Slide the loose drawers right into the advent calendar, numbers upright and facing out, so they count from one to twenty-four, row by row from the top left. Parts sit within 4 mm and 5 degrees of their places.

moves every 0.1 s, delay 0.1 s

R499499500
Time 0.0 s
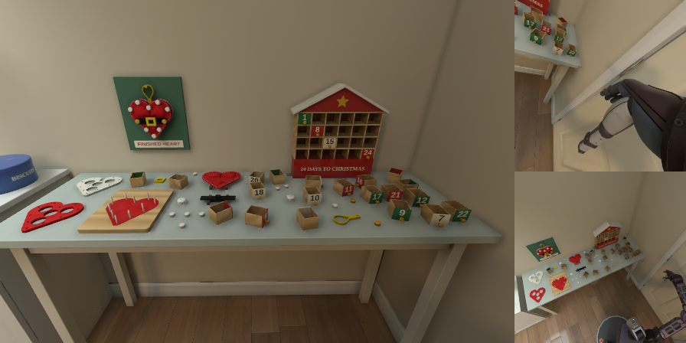C524 R632541293500600500564500577081t513490603i518589604m503590605r489590602l476588586e599515212 E541524

hold
Ri501500500r500491501l500498501
Rm501500500r500464495l502480506
Ri502500500m502500500r502447472l505455497
Rr502458456l506449473
Rl503469461
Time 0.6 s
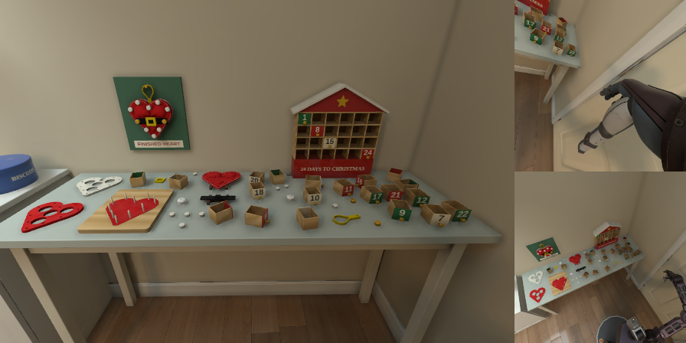C524 R632541293500600500564500577081t513490603i519589604m504590605r489552595l478564591e599515212 E541524

Rr501497483l501491472
Rl500500487
Rr500501496l501500495
R498499500
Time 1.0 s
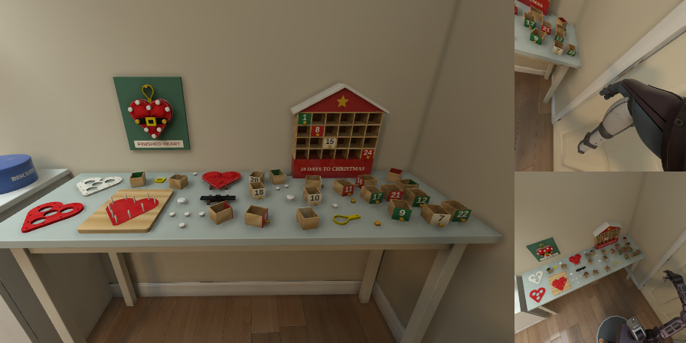C524 R632541293500600500564500577081t513489603i520589604m505590605r492533559l482532553e599515212 E541524

R498496500r500500498e500497499
R499492500r500500499e500493499
R499487500e500488499
R499484500e501485499
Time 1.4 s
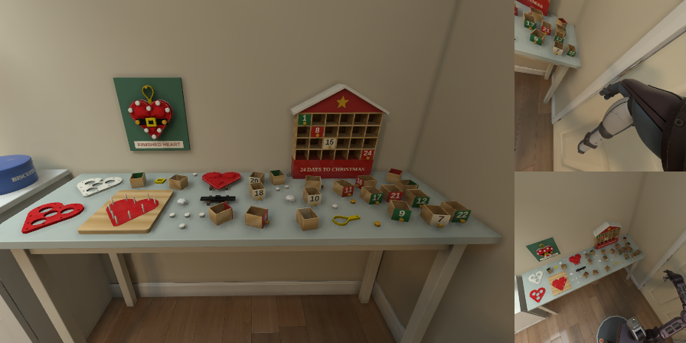C524 R632541292500600500564500577081t513489603i520589604m505590605r492534556l482532550e599515212 E541524

R498481500e501481499
R498478500e500478499
R499474500e499476500
R499471500e499476501
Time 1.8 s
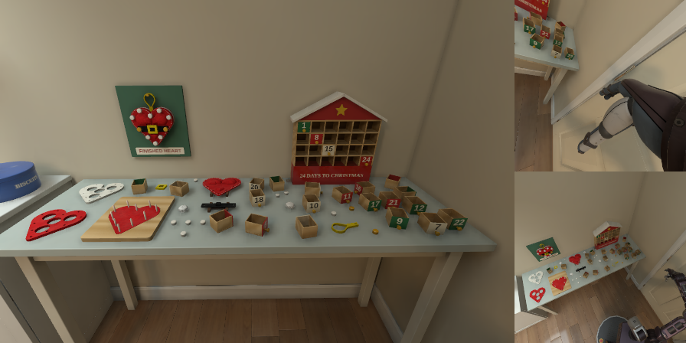C524 R632541292500600500564500577081t513489603i520589604m505590605r492534556l482532550e599515212 E541524

R499471500e499476501
R498474500e500477500
R498477501e500478500
R498478501e500478500
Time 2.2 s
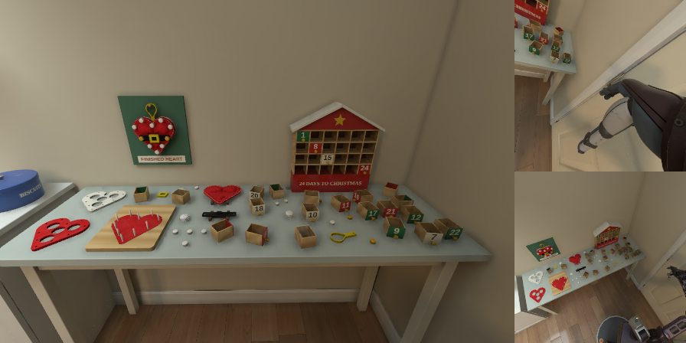C524 R632539292500600500564500577081t513489603i520589604m505590605r492534556l482532550e598514213 E541524

R499478500e500478500
R499478500e501479499
R499477500e501478499
R498476500e500477499
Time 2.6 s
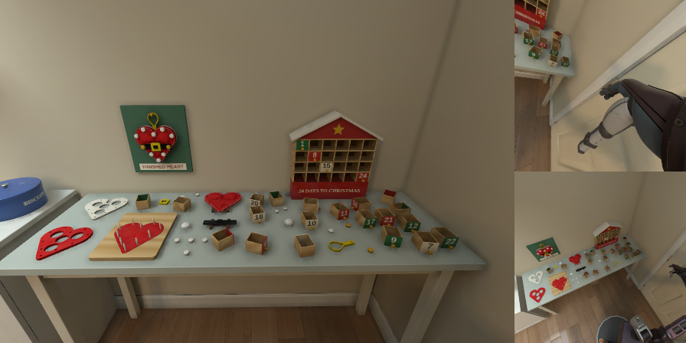C524 R632539293500600500564500577081t513489603i520589604m505590605r492534556l482532550e598514213 E541524

R498476500e500477499
R498476500e500478500
R499477500e500479500
R499480500e501480499
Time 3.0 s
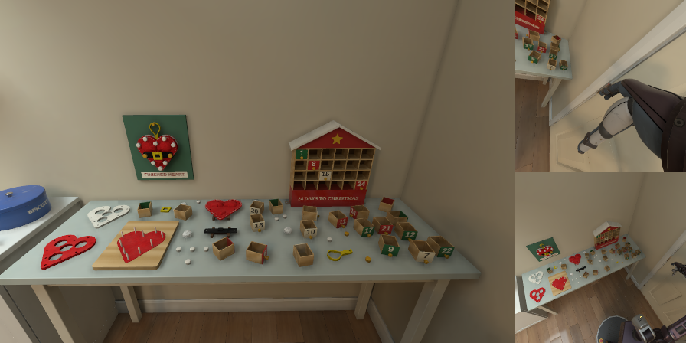C524 R632539293500600500564500577081t513489603i520589604m505590605r492534556l482532550e598514213 E541524

R499478500e500478499
R498478500e500478499
R498477500e500478500
R498478500e501479499
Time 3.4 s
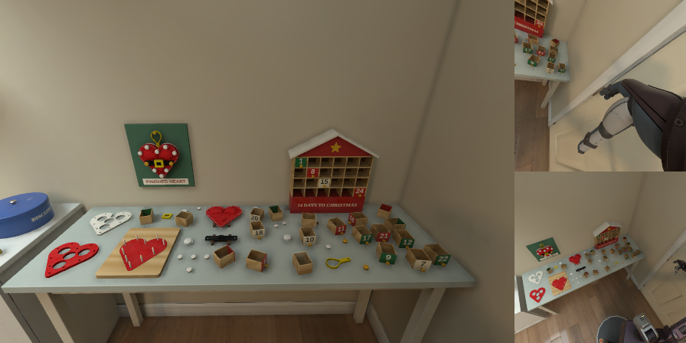C524 R632539292500600500564500577081t513489603i520589604m505590605r492534556l482532550e598514213 E541524

R499477500e501478500
R499476500e500477500
R498477500e500478500
R498478500e500479499
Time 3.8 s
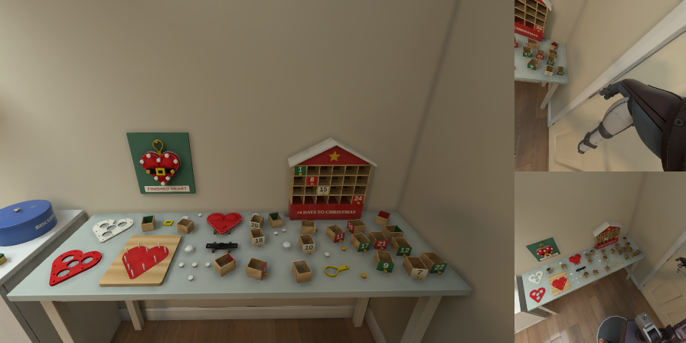C524 R632539292500600500564500577081t513489603i520589604m505590605r492534556l482532550e598514213 E541524

R498478500e500479500
R499478500e500479500
R498479500e501480499
R498479501e501479499
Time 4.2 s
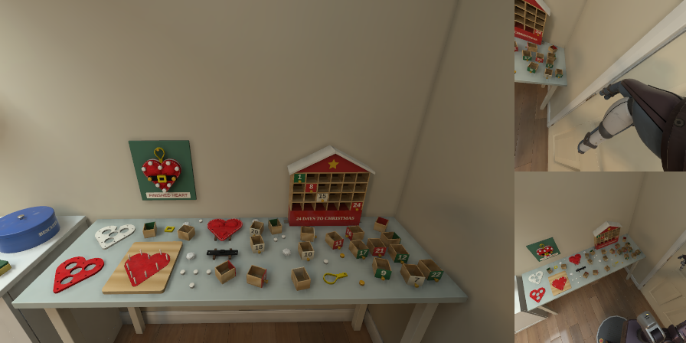C524 R632539292500600500564500577081t513489603i520589604m505590605r492534556l482532550e598514213 E541524

R498477500e501478499
R499476500e500477500
R499477500e500478500
R498478500e500478500
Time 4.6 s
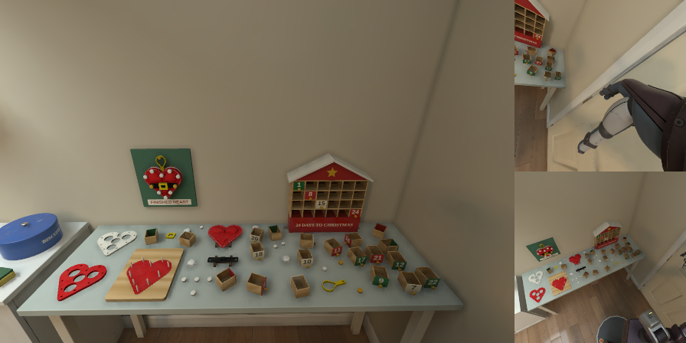C524 R632539292500600500564500577081t513489603i520589604m505590605r492534556l482532550e598514212 E541524

R498478500e500479499
R498478500e500479499
R498478500e501479500
R498479500e501479499
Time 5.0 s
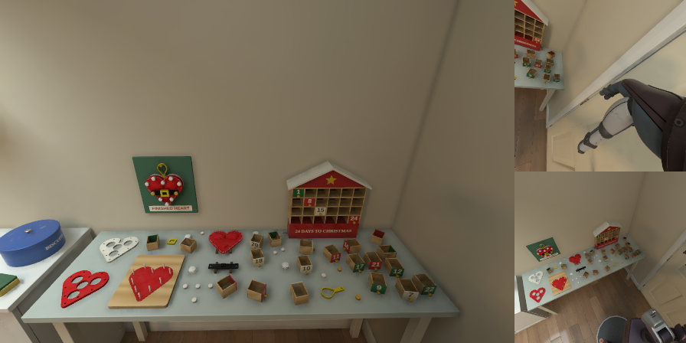C524 R632539292500600500564500577081t513489603i520589604m505590605r492534556l482532550e598514213 E541524

R498482500e502480498
R499487500e502484498
R499491500e501489499
R499495500
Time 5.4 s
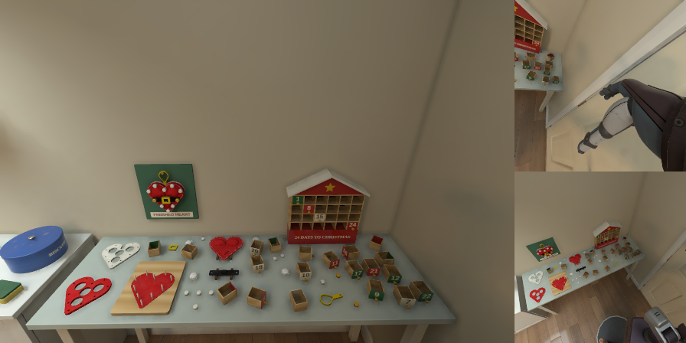C524 R632541293500600500564500577081t513489603i520589604m505590605r492534556l482532550e599515212 E541524

R498497500
hold
hold
hold
R501503496503504501500t500512501i500487501m500488500
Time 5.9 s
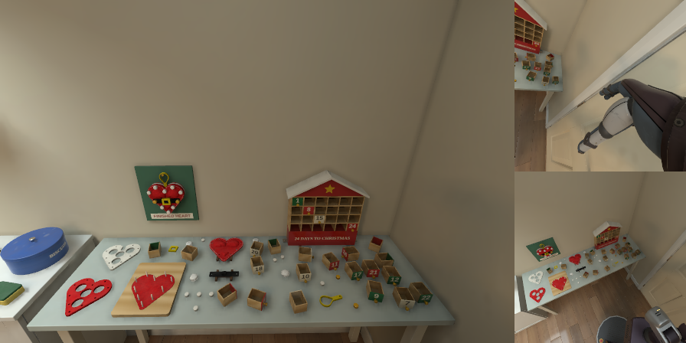C524 R632541293500600500564500577081t513489603i520589604m505590605r492534556l482532550e598515212 E541524

R505510489506508503500
R513520479509511504500t500507500i500495500m500489500
R519529470509512503500t500504500i500498500
R522536464508511503500t500509501i500495500m500496500r500500499l500501499
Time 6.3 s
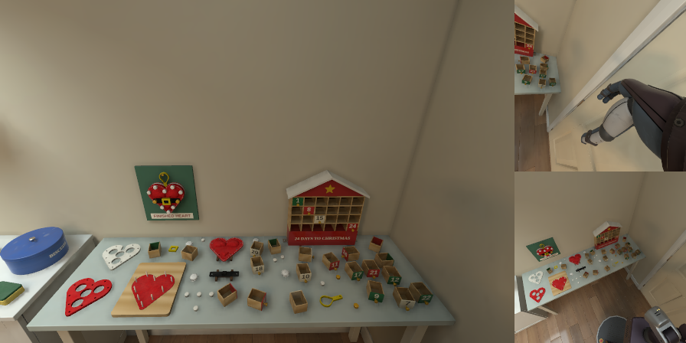C524 R635545289497600507571497570065t513500604i520577605m505578605r492534556l482532550e601518205 E541524

R523540461507511502500t500503500i500497500m500499500r500500499l500501500e512536459
R520541458505511501500t500509500i500497500m500496499l500500499
R515540457504512500500t500497500i500501500m500501500r500500501l500500501e504540458
R509538454502512500500e499539459
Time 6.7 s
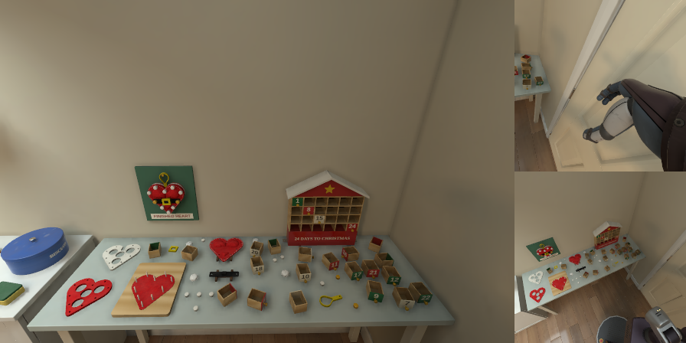C524 R644561274496598518581493558055t513506605i520574605m505574605r492534555l482533550e605531189 E541524

R505537452500512500500
R499537451497511500500i500501500
R495535451495511499500
R490534451493511499500
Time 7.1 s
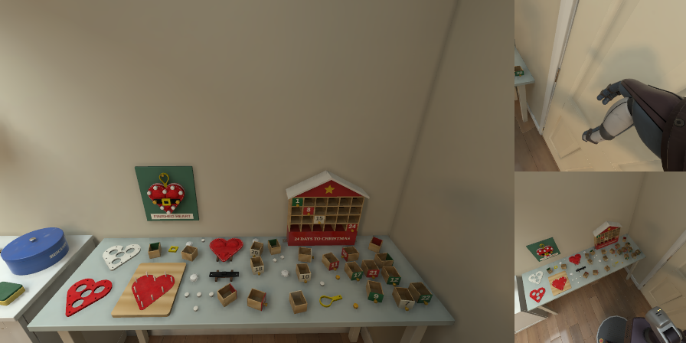C524 R647577255499598519590492543060t513503605i520575605m505576605r492534556l482533551e603546173 E541524

R487531452492510500500
R485528455491509501500
R485524460491508501500
R488518470492506500500
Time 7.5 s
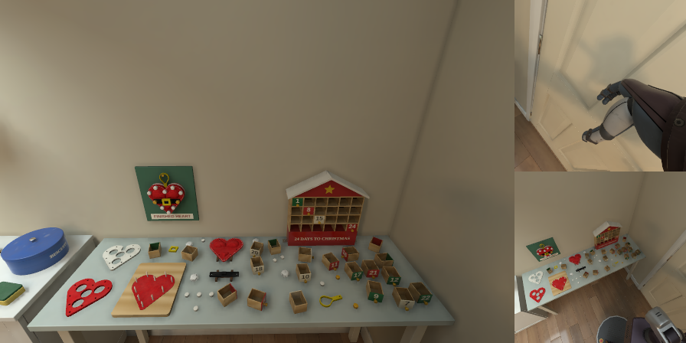C524 R643590235502600510595495531060t513503605i520575605m505576605r492534556l482533551e597560161 E541524

R490512478494504500500e489505487
R490511480494503501500e489498487
R487514476493504502500e487492484
R482517468491506502500e482490481
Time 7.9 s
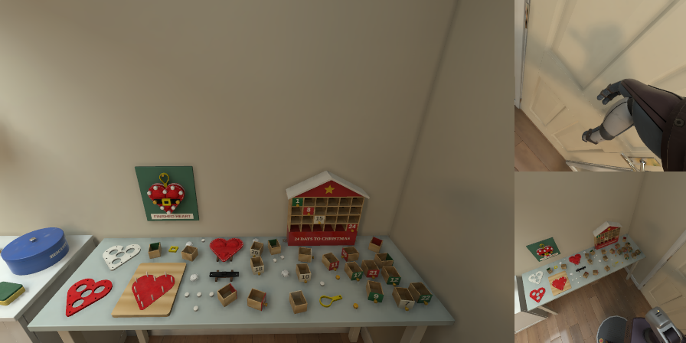C524 R639596224502600501597498524060t513503605i520575605m505576605r492534556l482533551e591564155 E541524

R478520461490507502500
R474522455488507502500
R472524453487507503500
R471524453485508504500e476467484
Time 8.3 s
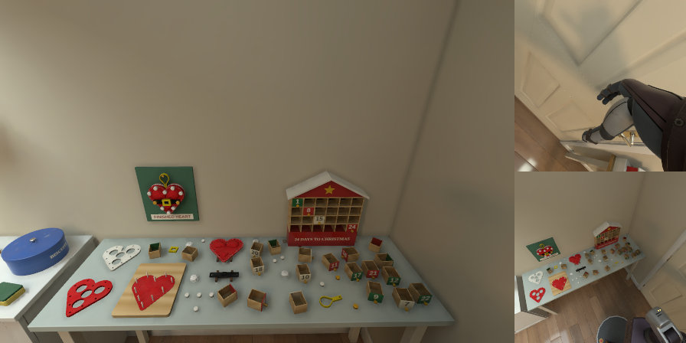C524 R631605208499599488599503516060t513503605i520575605m505576605r492534556l482533551e583561146 E541524

R473523456484509504500e485462493
R477519464484508505500e497465504
R483515472485508506500e506470510
R489510482487507505500e513473515
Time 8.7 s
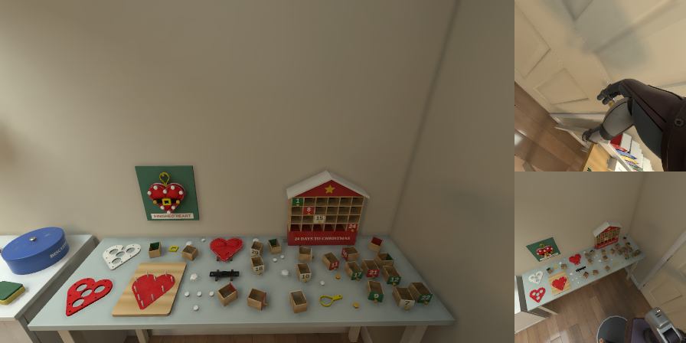C524 R621613189492594468599510503060t513503605i520575605m505576605r492534556l482533551e576547143 E541524

R494506491490505504500e515478516
R497503497494503503500e513485515
R498502500496502502500
Re505496505
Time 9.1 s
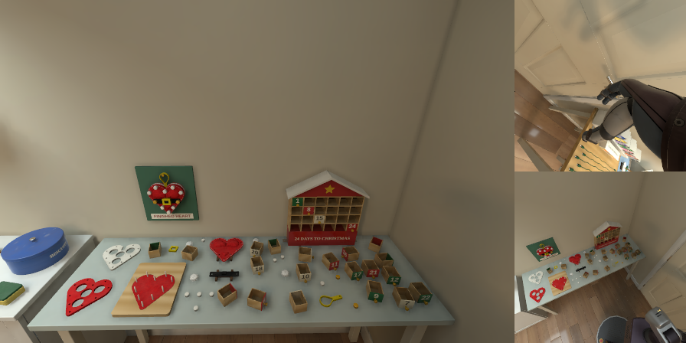C524 R617615183484588456599515494060t513503605i520575605m505576605r492534556l482533551e581538149 E541524

hold
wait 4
R499499501
hold
hold
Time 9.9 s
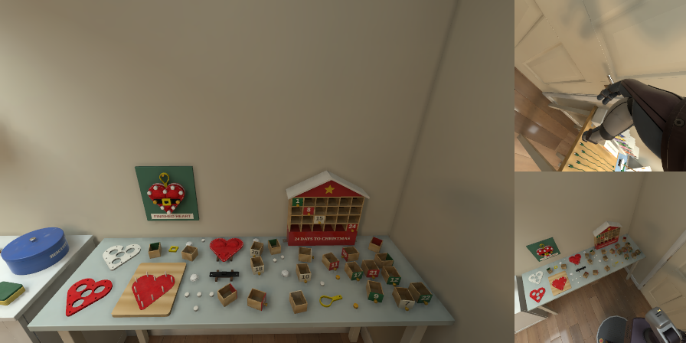C524 R617616183483587455599516493060t513503605i520575605m505576605r492534556l482533551e582537150 E541524

hold
B501501501
B503502505
B506504511
R500499503 B509507518
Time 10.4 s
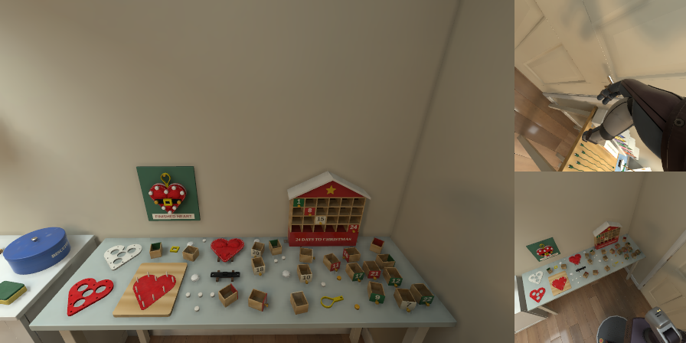C524 R617616184483588455599516493060t513503605i520575605m505576605r492534556l482533551e582537150 E541524

B512510524
B515513530
B518515536
B521518542
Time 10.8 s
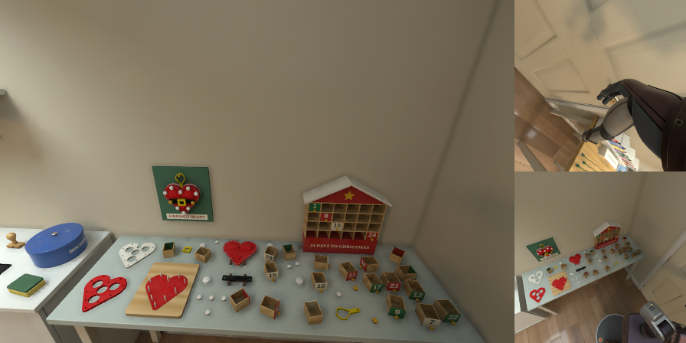C524 R617615184483588455599516493060t513503605i520575605m505576605r492534556l482533551e581537148 E541524

B524520547
B527522552
B529524557
B531527562
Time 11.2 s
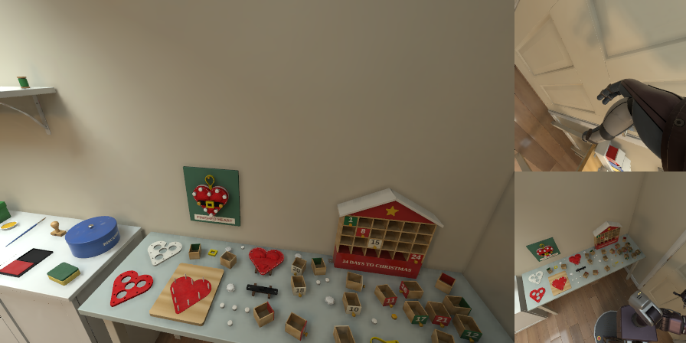C524 R617616184483588455599516493060t513503605i520575605m505576605r492534556l482533551e581537147 E541524

B533529567
B535531570
B536532574
B538534578
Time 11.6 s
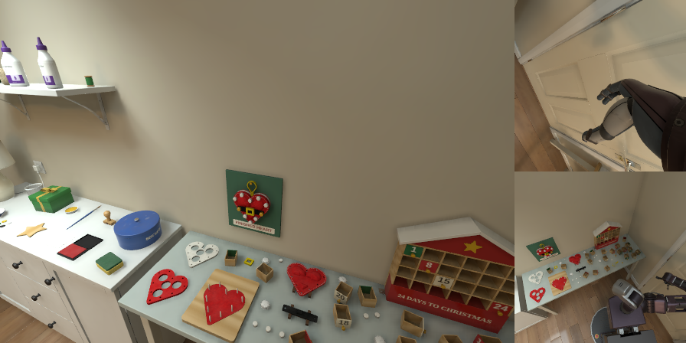C524 R617616184483587455599516493060t513503605i520575605m505576605r492534556l482533551e580537145 E541524

B540536581
B541537583
B542538586
B542538587
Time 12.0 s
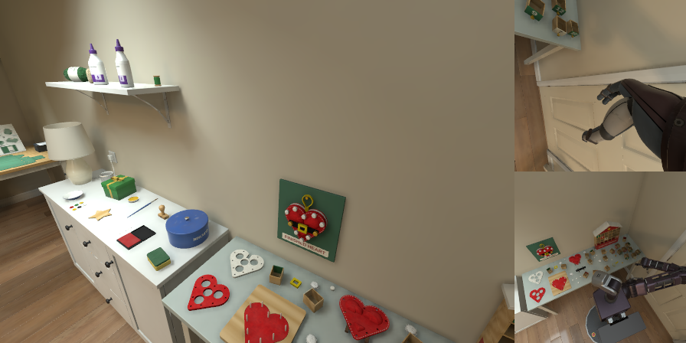C524 R617616184483587455599516493060t513503605i520575605m505576605r492534556l482533551e580537145 E540524

B543539588
B544540590
B545541591
B545540591
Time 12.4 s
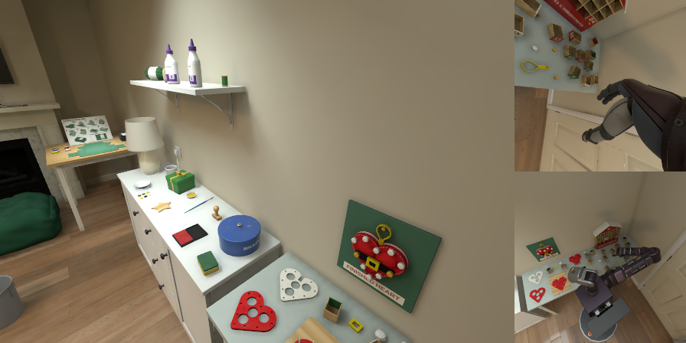C524 R617616184483587455598516493060t513503605i520575605m505576605r492534556l482533551e579537144 E541524

B544540591
B543540590
B543539588
B542538585
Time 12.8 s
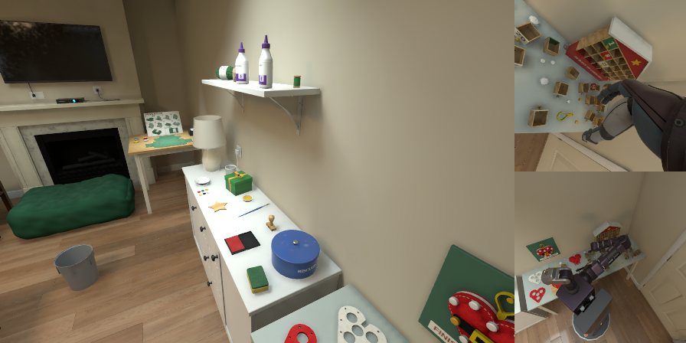C524 R617616184483587455598516493060t513503605i520575605m505576605r492534556l482533551e579537144 E540524

B541537584
B540536581
B539535579
B538534577
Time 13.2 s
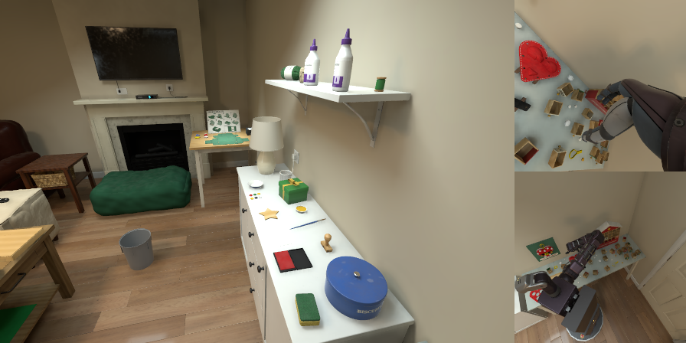C524 R617616184483587455598516493060t513503605i520575605m505576605r492534556l482533551e580537144 E540524

B535531572
B534529568
B532528564
B530526560
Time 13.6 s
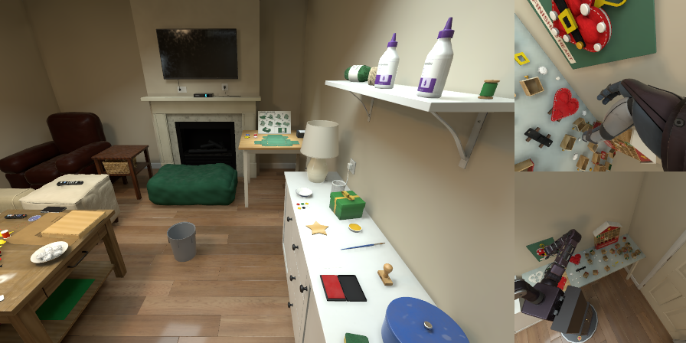C524 R617616183483587455599516493060t513503605i520575605m505576605r492534556l482533551e580537145 E541524

B527523554
B525521549
B522518543
B519516539
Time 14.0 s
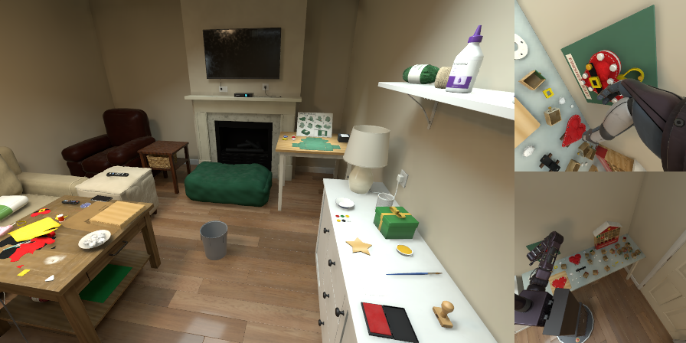C524 R617615183483587454599516493060t513503605i520575605m505576605r492534556l482533551e581537146 E541524

B516514533
B513511526
B511508520
B508506515
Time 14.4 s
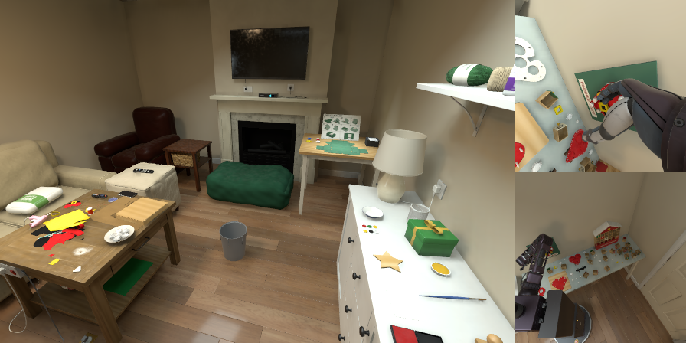C524 R617615183483587454599516493060t513503605i520575605m505576605r492534556l482533551e582537148 E541524

B504503508
hold
hold
hold
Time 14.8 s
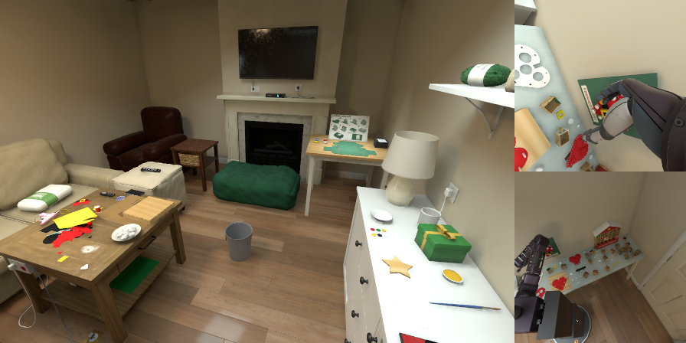C524 R617615183483587455599516493060t513503605i520575605m505576605r492534556l482533551e582537150 E541524

hold
hold
E499500
E486506
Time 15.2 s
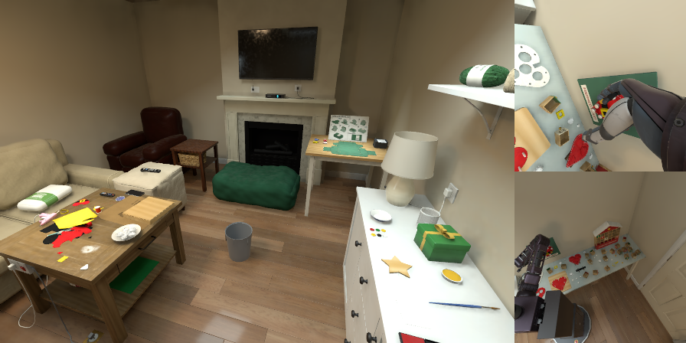C524 R617615183483587455599516493060t513503605i520575605m505576605r492534556l482533551e582537150 E541524

E461516
E427530
E393544
E367555
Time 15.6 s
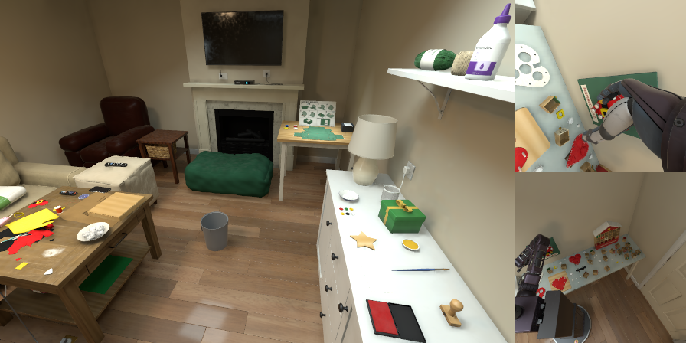C528 R623614205491587452598516510060t513503605i520575605m505576605r492534556l482533551e595536166 E530528

E351561
E349562
E359558
E381549
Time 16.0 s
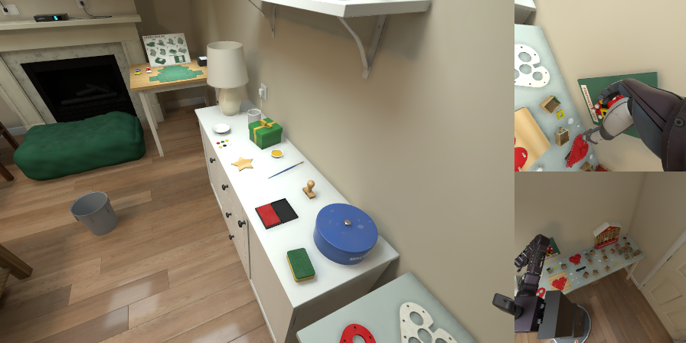C543 R616609281520587456575516564060t513503605i520575605m505576605r492534556l482533551e614531233 E496543

E413536
E449521
hold
hold
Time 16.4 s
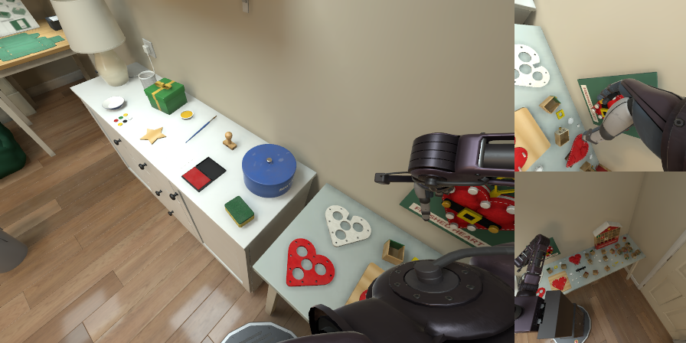C551 R591607320534587466548516587060t513503605i520575605m505576605r492534556l482533551e607528275 E475551

hold
hold
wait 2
R503506497500503499500
R508515494501506498500e497498508
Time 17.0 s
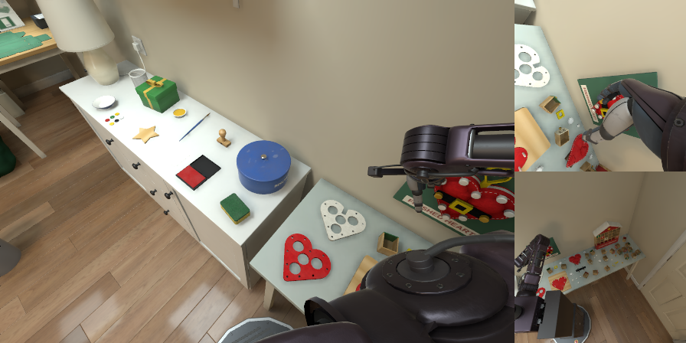C552 R589606322535587466546516587060t513503605i520575605m505576605r492534556l482533551e606528277 E474552

R515527490501508497500e494496515
R520535487501509497500e492497521
R524542483501509497500e494506521
R527545482501508497500
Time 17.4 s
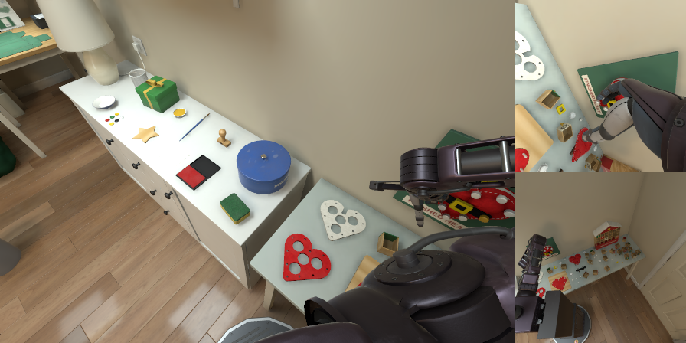C552 R596618318534587463556513582060t513503605i520575605m505576605r492534556l482533551e604528282 E474552

R529547480501509496500
R529545480501509496500
R531545479501511496500
R531544479501512496500
